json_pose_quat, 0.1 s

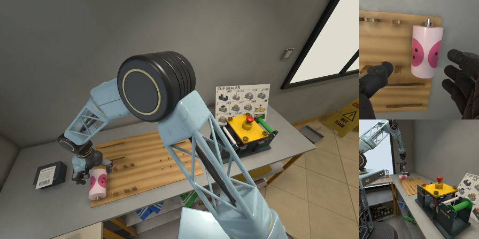R 278 684 170, -6 10 -99, -46 88 11, 91, tips 0 -58 176, 30 56 178, 0 56 178, -30 56 178. Base. Head 10 46. Camera 20 218 897, 69 12 -72, 17 -99 0
{"arm": {"position": [0.278, 0.684, 0.170], "rotation": [0.017, 0.239, -0.969, -0.054], "gripper": 0.091, "thumb": [0.000, -0.058, 0.176], "index": [0.030, 0.056, 0.178], "middle": [0.000, 0.056, 0.178], "ring": [-0.030, 0.056, 0.178]}, "base": [0.000, 0.000, 0.000], "head": [0.167, 0.800]}

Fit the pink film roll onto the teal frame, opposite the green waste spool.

{"arm": {"position": [0.258, 0.704, 0.151], "rotation": [0.013, 0.230, -0.971, -0.059], "gripper": 0.092, "thumb": [0.000, -0.059, 0.176], "index": [0.030, 0.057, 0.178], "middle": [0.000, 0.057, 0.178]}}
